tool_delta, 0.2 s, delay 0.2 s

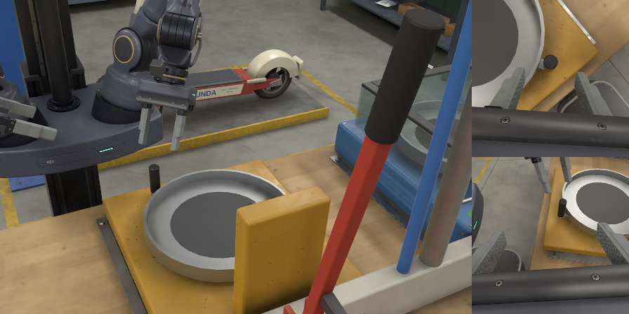R -339 502 833, 73 52 44, 57 -11 -81, 110. L -140 602 932, -16 86 -48, -95 0 32, 60. Camera 1645, 2 56 83, 100 -3 0

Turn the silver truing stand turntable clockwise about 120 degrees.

R500500500500500500500 L499501508
